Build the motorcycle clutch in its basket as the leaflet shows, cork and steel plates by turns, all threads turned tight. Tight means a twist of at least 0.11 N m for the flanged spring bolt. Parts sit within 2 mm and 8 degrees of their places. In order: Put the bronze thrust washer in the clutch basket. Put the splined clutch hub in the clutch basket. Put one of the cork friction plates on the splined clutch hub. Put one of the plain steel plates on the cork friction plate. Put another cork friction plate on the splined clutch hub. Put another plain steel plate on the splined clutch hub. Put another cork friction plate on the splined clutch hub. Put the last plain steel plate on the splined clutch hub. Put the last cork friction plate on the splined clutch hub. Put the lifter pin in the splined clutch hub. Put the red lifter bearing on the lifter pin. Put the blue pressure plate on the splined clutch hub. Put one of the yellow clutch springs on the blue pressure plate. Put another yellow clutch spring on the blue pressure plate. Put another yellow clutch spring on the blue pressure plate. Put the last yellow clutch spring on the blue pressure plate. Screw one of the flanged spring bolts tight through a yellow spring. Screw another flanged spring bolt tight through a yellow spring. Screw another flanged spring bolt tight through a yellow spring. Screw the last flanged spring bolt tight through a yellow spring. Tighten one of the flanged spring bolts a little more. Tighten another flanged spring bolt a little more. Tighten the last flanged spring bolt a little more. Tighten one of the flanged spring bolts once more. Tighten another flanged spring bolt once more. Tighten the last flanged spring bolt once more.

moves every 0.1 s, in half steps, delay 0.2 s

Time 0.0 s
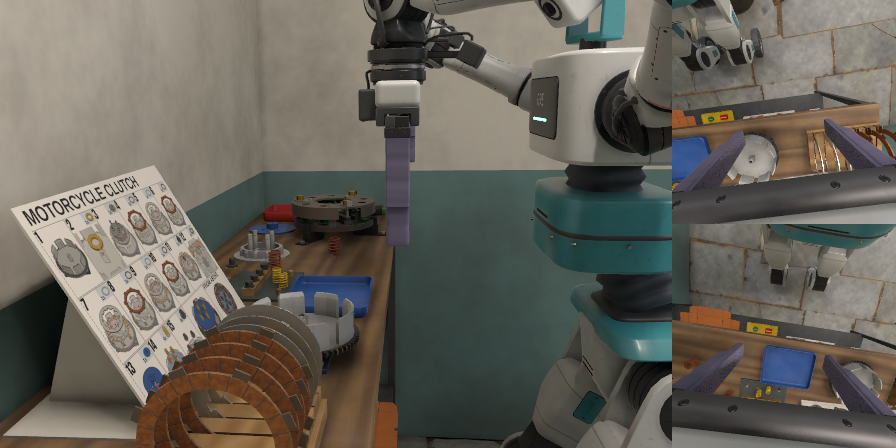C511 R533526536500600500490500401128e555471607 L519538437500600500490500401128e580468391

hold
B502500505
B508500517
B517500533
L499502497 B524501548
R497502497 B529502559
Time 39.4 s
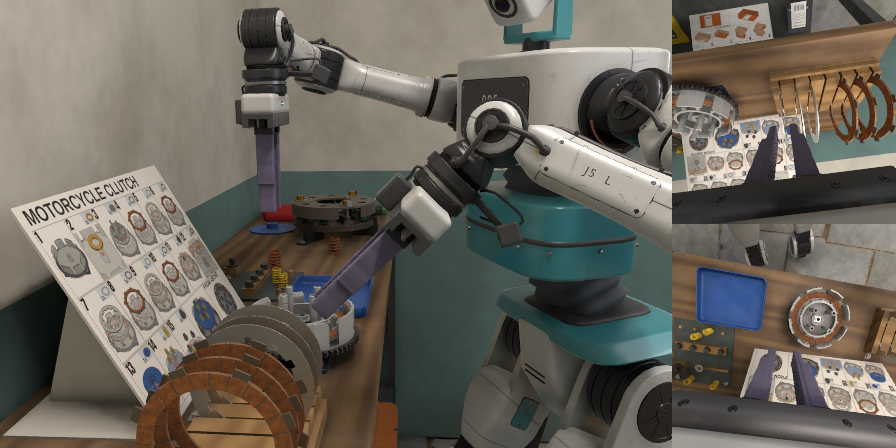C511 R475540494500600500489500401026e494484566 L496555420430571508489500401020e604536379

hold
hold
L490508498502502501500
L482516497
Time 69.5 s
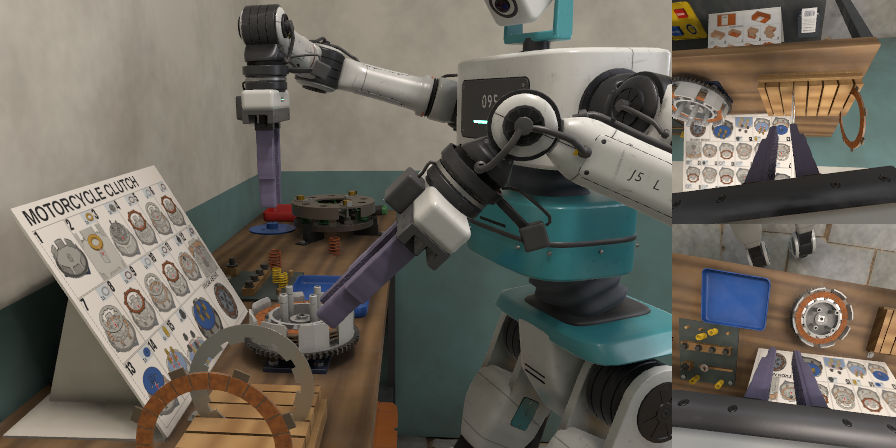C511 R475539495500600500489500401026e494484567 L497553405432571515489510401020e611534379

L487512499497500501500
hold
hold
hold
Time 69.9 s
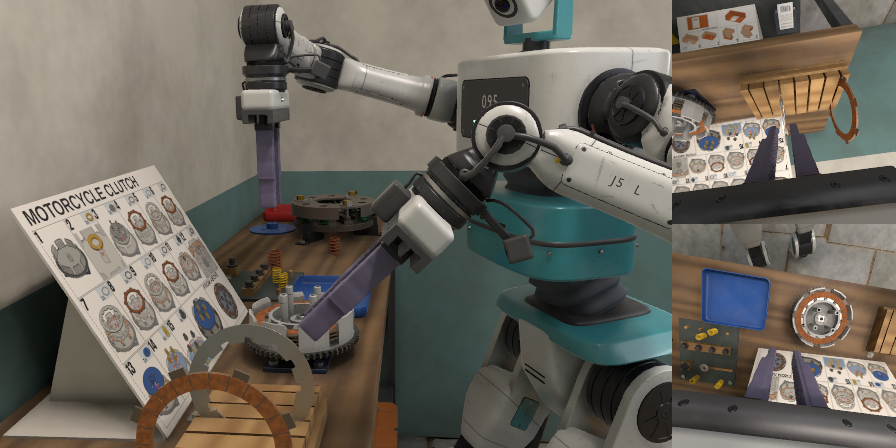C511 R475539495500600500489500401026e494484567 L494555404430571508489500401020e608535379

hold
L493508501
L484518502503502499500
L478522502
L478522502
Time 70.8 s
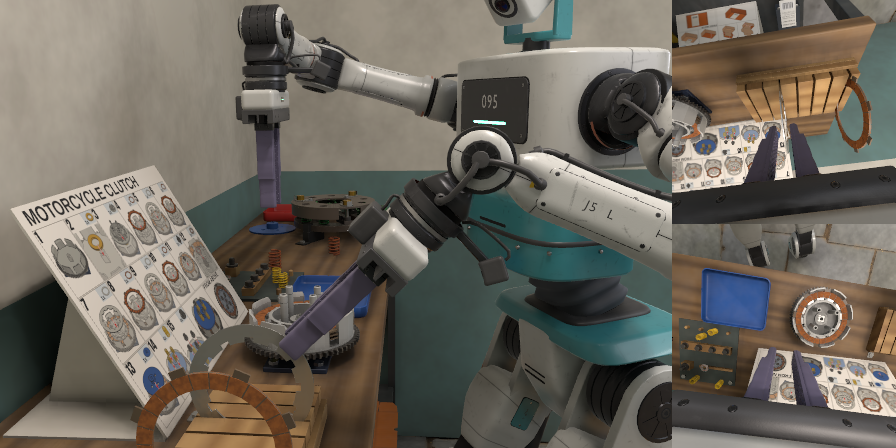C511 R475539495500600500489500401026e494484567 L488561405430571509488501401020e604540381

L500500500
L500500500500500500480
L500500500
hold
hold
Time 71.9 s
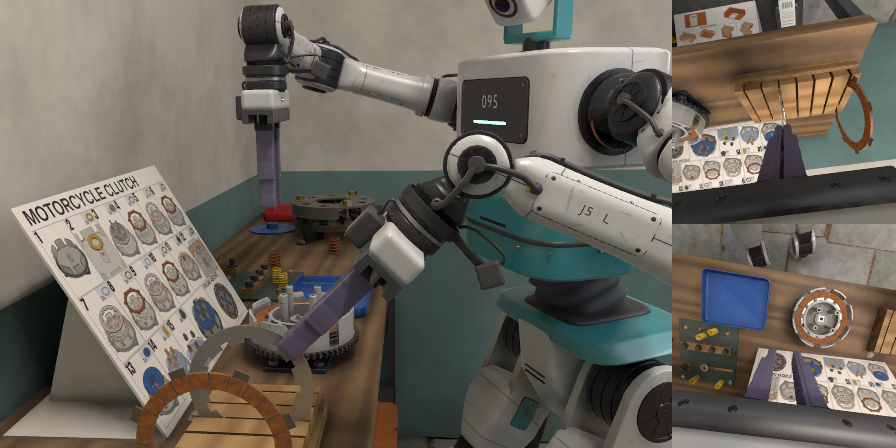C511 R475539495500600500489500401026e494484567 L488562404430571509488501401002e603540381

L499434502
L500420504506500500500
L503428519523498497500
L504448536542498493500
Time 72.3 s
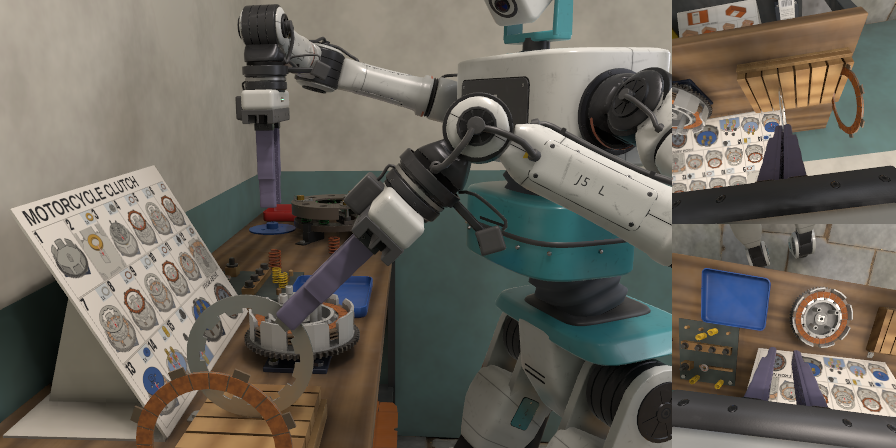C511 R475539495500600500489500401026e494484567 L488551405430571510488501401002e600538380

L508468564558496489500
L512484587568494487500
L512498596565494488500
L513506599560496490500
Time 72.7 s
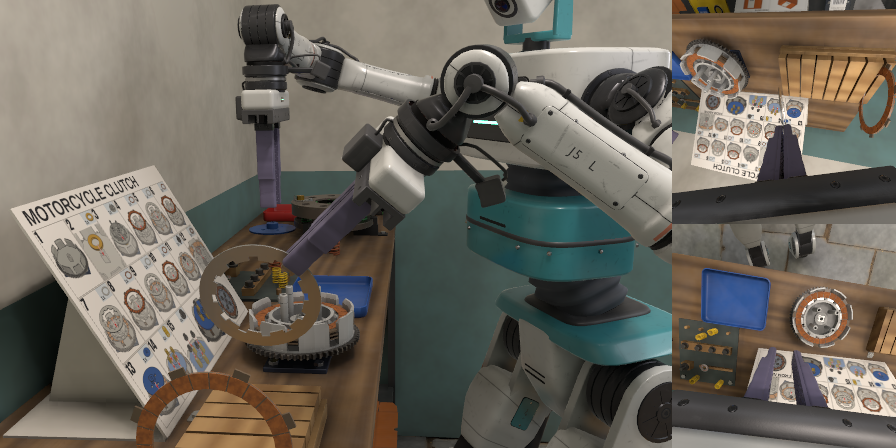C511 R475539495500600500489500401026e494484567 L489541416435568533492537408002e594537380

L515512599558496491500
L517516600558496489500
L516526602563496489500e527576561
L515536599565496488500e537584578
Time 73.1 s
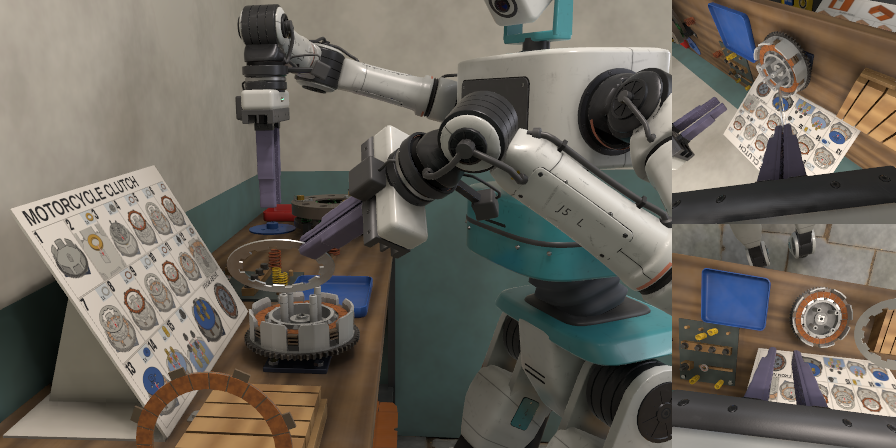C511 R475539495500600500489500401026e494484567 L493543438438551559500576435002e595548386

L514546581561496488500
L511550558551498491500
L506544533530498495500
L502532512510500497500
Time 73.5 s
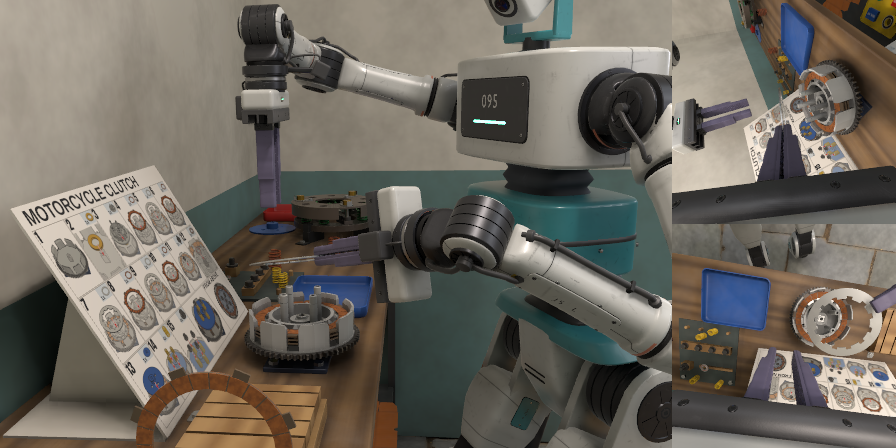C511 R475539495500600500489500401026e494484567 L496552458439524576509597477002e604565402

L501518503
L500506500500500500500
hold
hold
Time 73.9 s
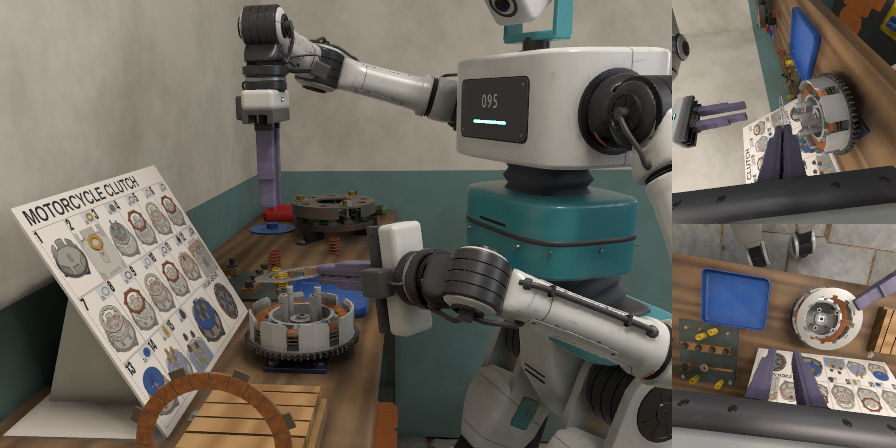C511 R475539495500600500489500401026e494484567 L496558460440518578511598486002e608570409

L500500500
L500502500
L501514498
L499530497502502501500
L499542497
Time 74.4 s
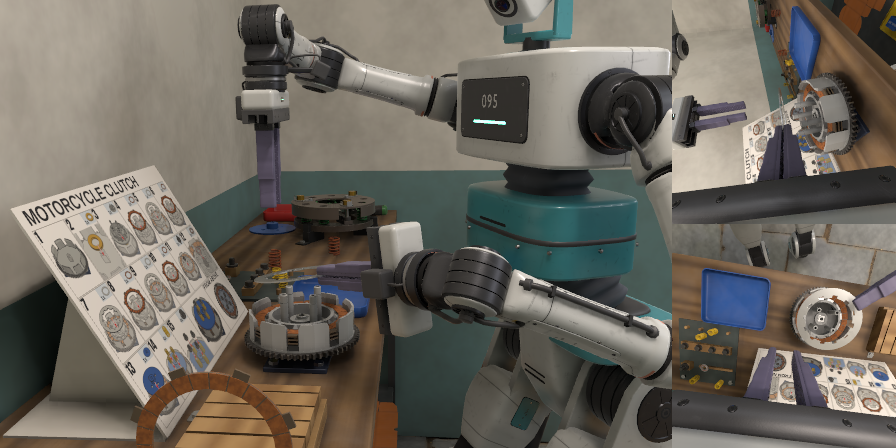C511 R475539495500600500489500401026e494484567 L496558460439518577511598486002e608570410

L499546497
L500536500
L500524500501500498512
L500512500
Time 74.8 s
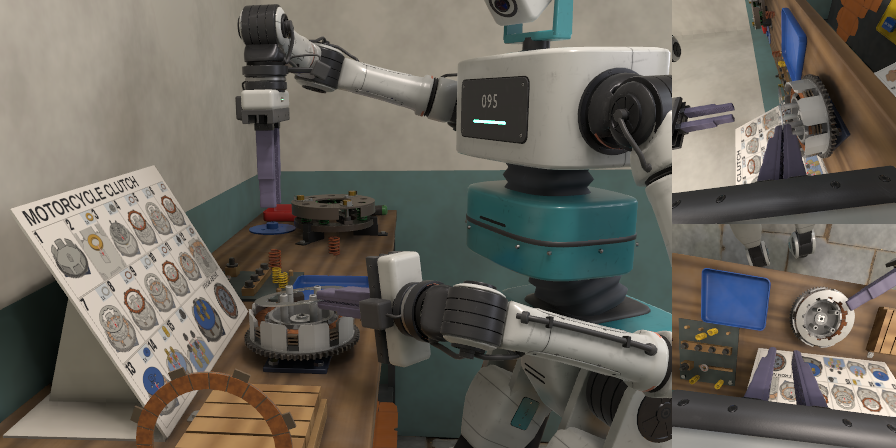C511 R475539495500600500489500401026e494484567 L496567460440517578511599486002e610572413

hold
hold
hold
hold
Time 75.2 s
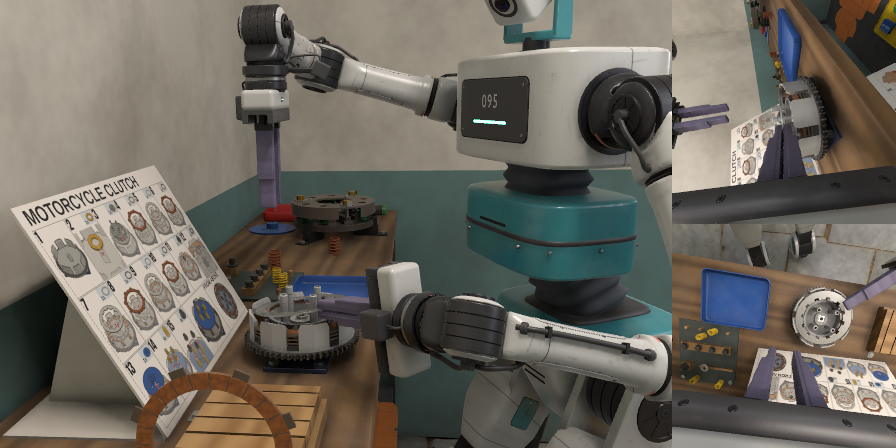C511 R475539495500600500489500401026e494484567 L496570460440517578511598487008e610572413

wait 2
L509498489
L520494473
L532490453495498502500
L538486434490498504506
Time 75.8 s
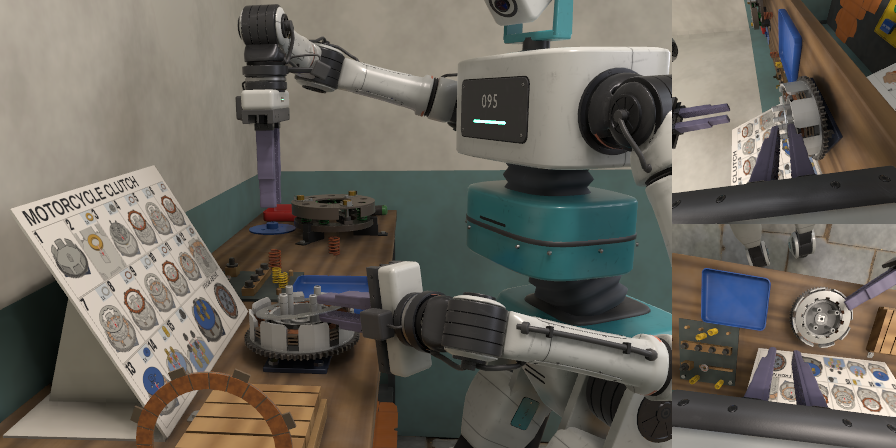C511 R475539495500600500489500401026e494484567 L497569459440517578511599487014e611572413

L532482418472498510500
L518480404452496517500
L508480395444496520500
L503480389444494520500
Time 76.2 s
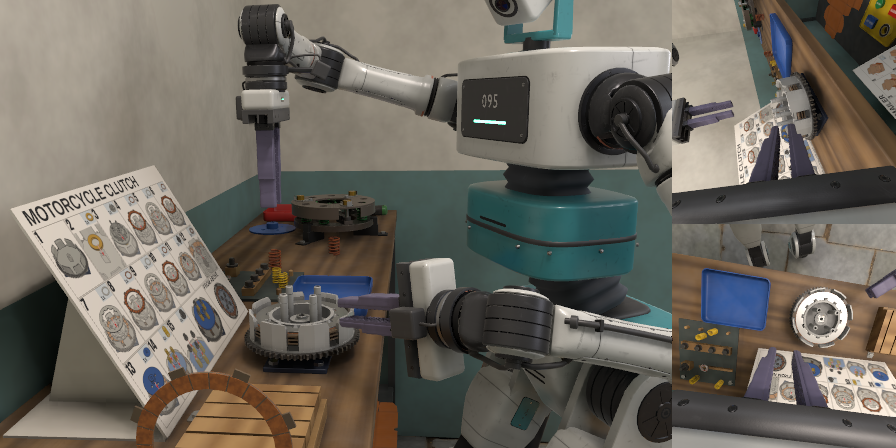C511 R475539495500600500489500401026e494484567 L504566445438523575507597476020e618567407

L499478387449494518500
L494478389454496518500
L490478392456496517500
L491480397457496515500
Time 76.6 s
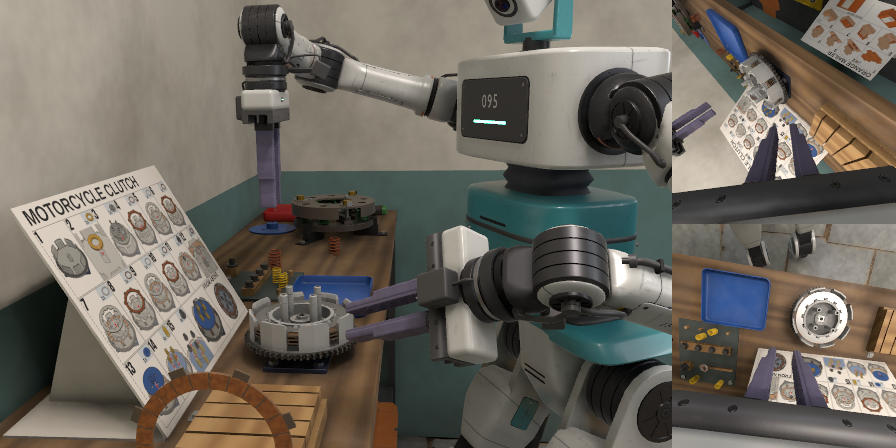C511 R475539495500600500489500401026e494484567 L505561420430542558496579439020e621558397

L488482393455496516500
L485482390451494519500
L479484394446494521500
L475490403441494521500
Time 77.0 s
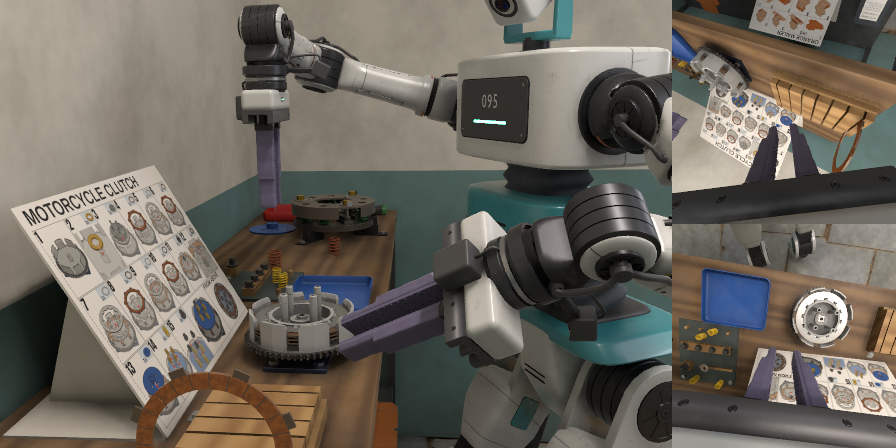C511 R475539495500600500489500401026e494484567 L503557400424549543489556418020e620552392

L468498424447492519500
L465504449459494516500
L468510474477496510500
L475512492492498503500
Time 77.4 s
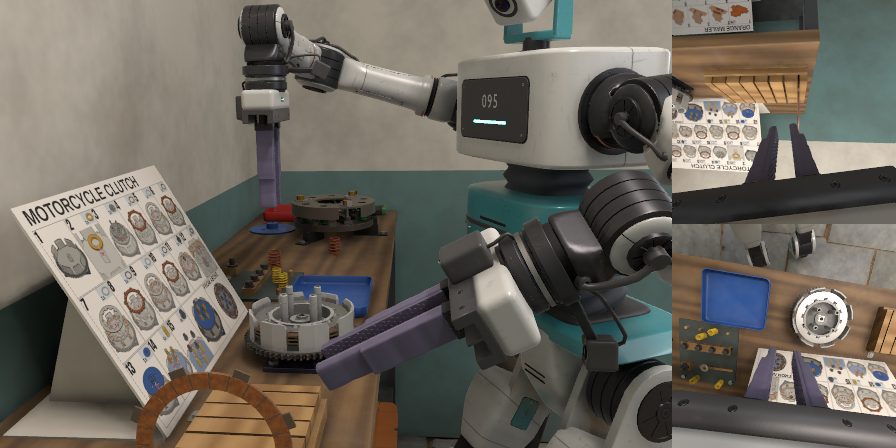C511 R475539495500600500489500401026e494484567 L497554375414549517487512401020e619551391

L487506501
hold
hold
hold
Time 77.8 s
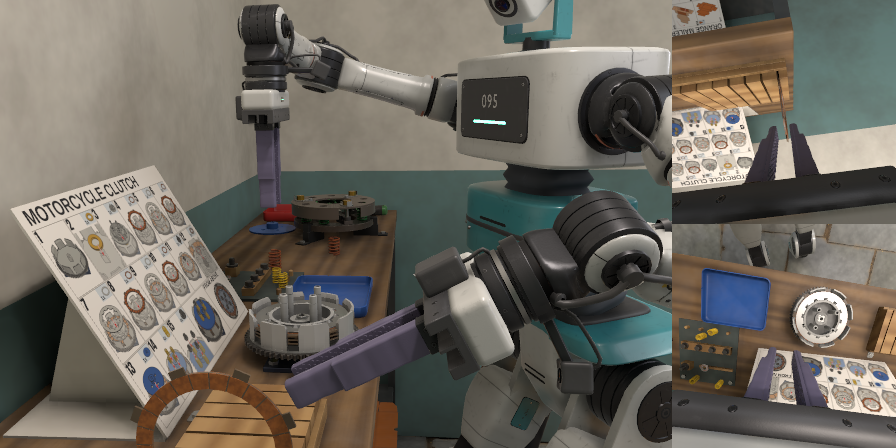C511 R475539495500600500489500401026e494484567 L492556372412547510488500401020e616552391

hold
L489506500
L478512500
L471514501
L471514503499500502500
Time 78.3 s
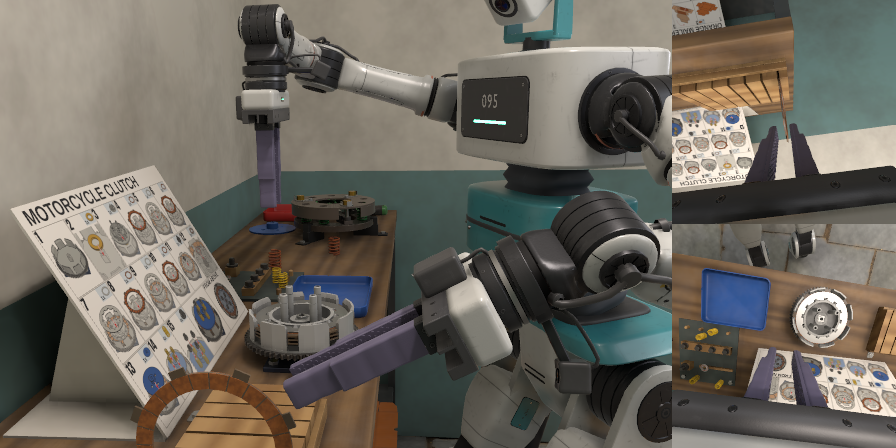C511 R475539495500600500489500401026e494484567 L491557372412547510489501401020e616552390

L477514503
L482510501
hold
L497502501
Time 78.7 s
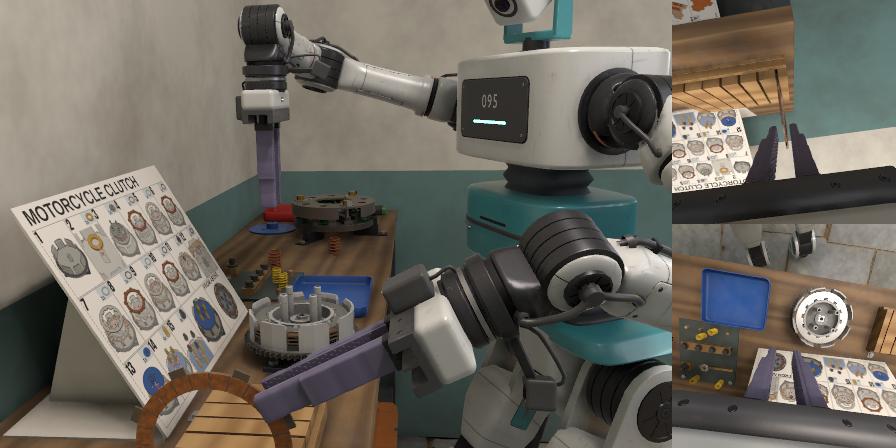C511 R475539495500600500489500401026e494484567 L485560373412546510488500401020e611553390

hold
L500500500500500500480
hold
hold
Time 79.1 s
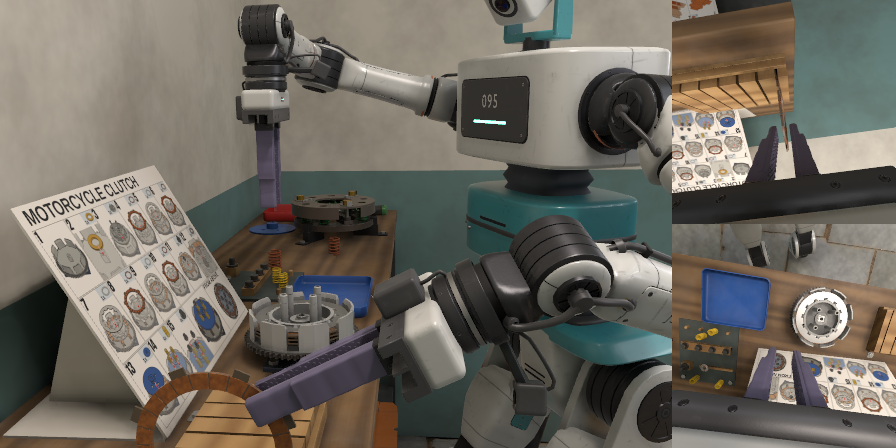C511 R475539495500600500489500401026e494484567 L484561373412546510488500401020e610553390

hold
hold
hold
hold
hold
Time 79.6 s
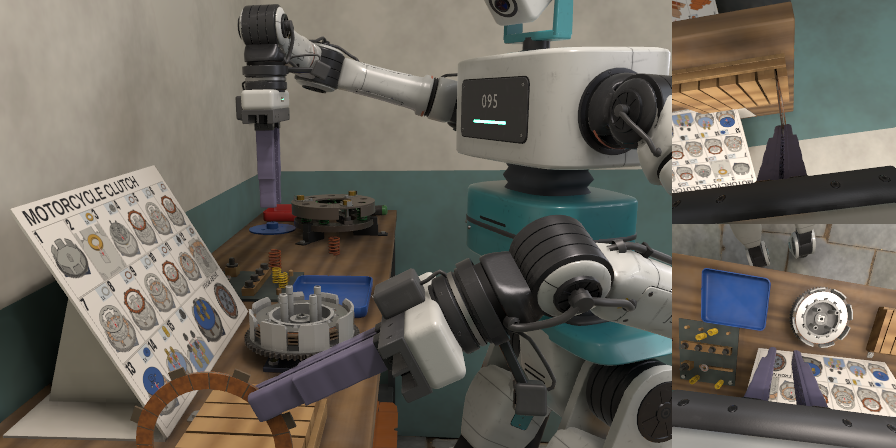C511 R475539495500600500489500401026e494484567 L484561373412546510488500401002e610553390

L500484500
L500466500
L500440500
L501424503503500499500
L501430513510502496500
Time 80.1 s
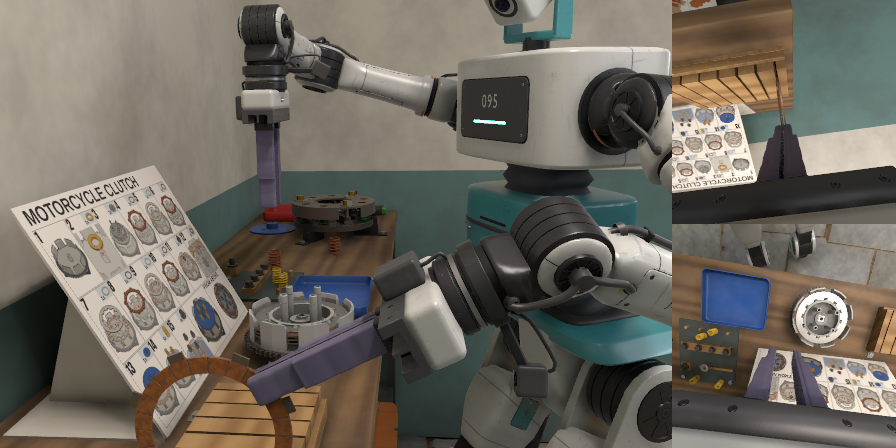C511 R475539495500600500489500401026e494484567 L484555373412546510489500401002e610552389

L501446529520504493500
L503462551533506488500
L504474575547508480500
L507484589550508479500
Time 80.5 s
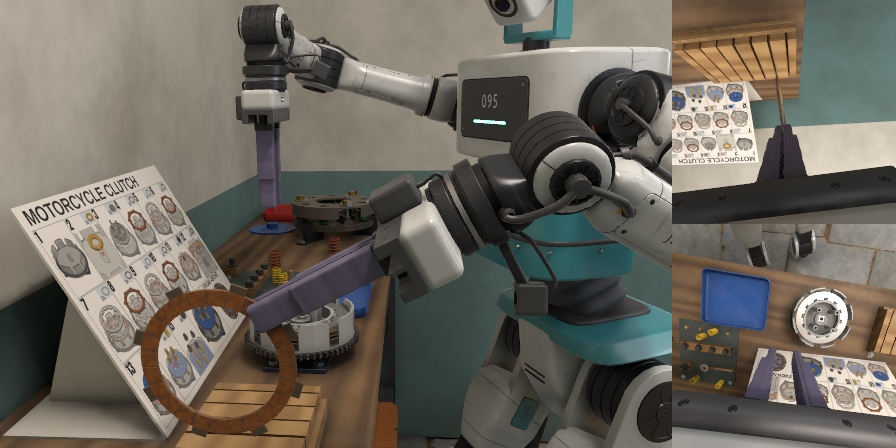C511 R475539495500600500489500401026e494484567 L484542376414548515488509401002e606545384

L508494596546506482500
L510500601540506486500
L510504601536506487500
L508510596538506486500
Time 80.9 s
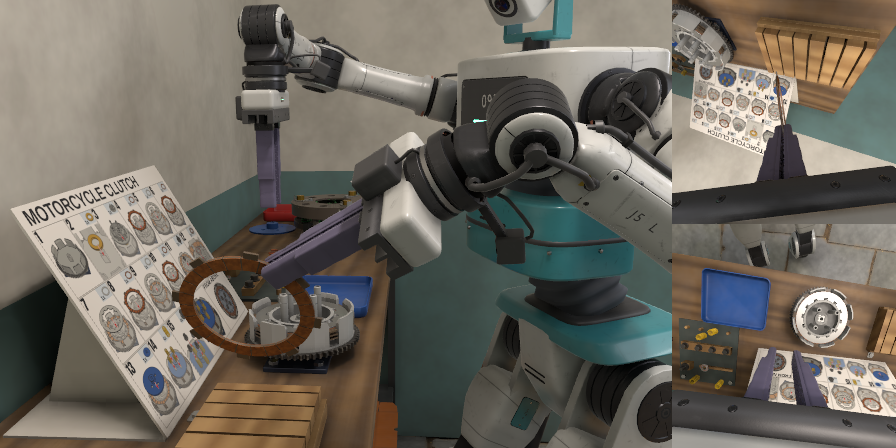C511 R475539495500600500489500401026e494484567 L485538394422551537487544411002e601543383

L508510592541508484500
L507512594539506484500
L509514599536506487500
L511518604536506487500
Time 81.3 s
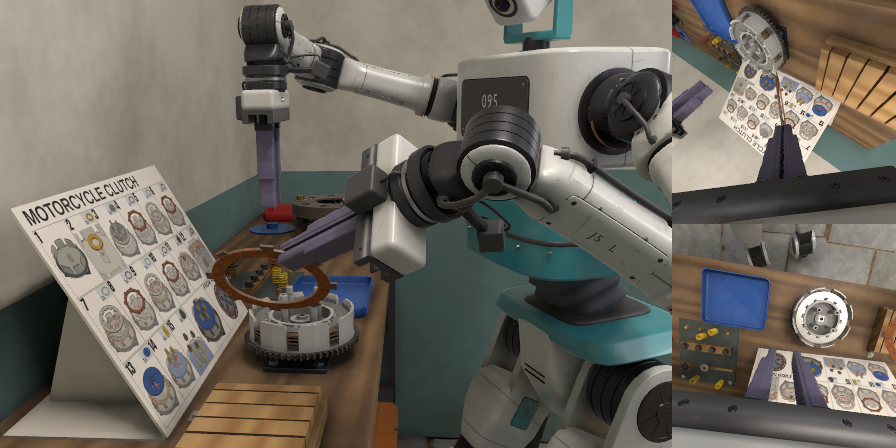C511 R475539495500600500489500401026e494484567 L488540419431545557491572432002e598548386

L509522603539506484500
L508530601546508482500
L507538594549508481500
L506544576544506483500
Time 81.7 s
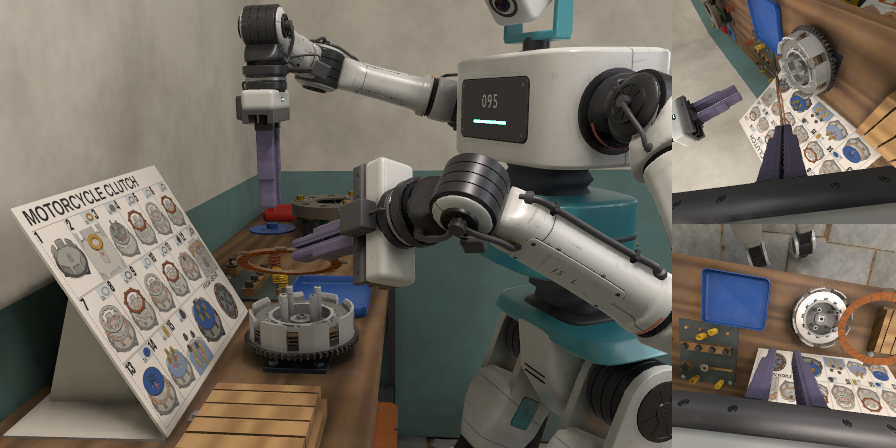C511 R475539495500600500489500401026e494484567 L490545442439534572498590456002e597557393

L505546556534504486500
L504540532519502491500
L502528512
L502516501
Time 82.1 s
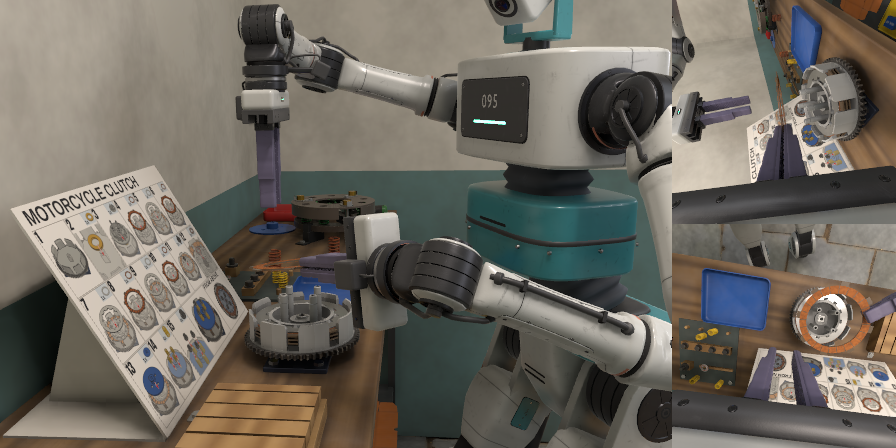C511 R475539495500600500489500401026e494484567 L491554457445518581508598484002e599567405

hold
L500500500
hold
L500502500502500501500
L499514497502496501500
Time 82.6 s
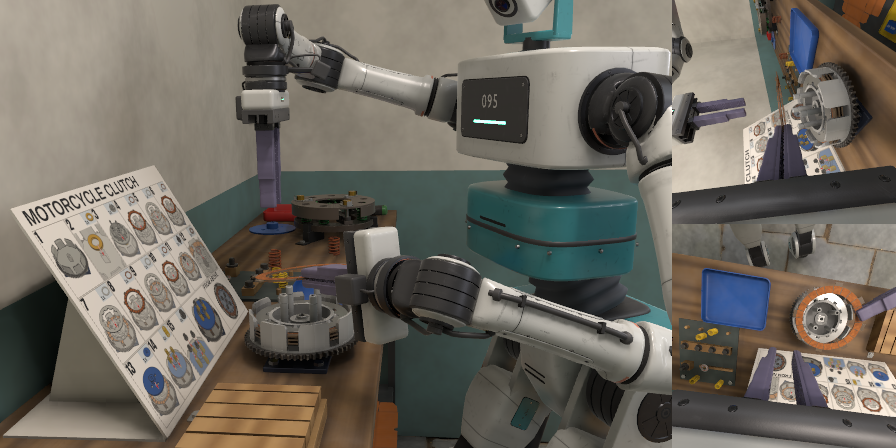C511 R475539495500600500489500401026e494484567 L491558458445517582509599486002e600569406

L498528495502494501500
L497540497502494501500
L499546497
L500538500
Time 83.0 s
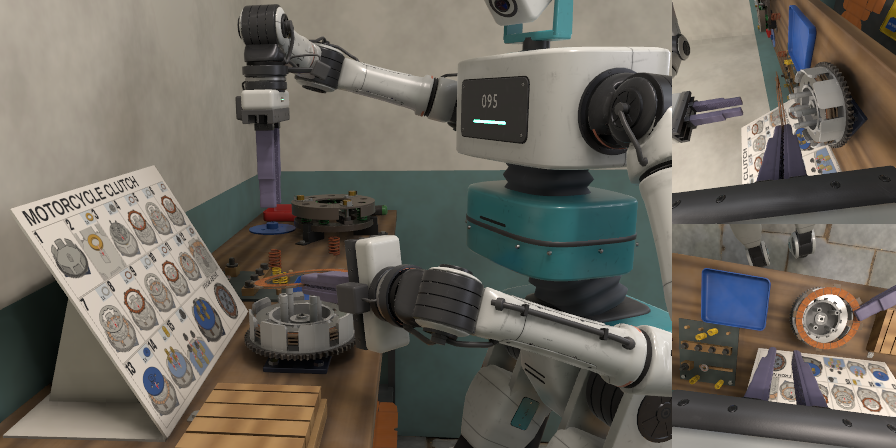C511 R475539495500600500489500401026e494484567 L491561458443516581509599487002e602570408

L500524500500500500511
hold
hold
L500500500
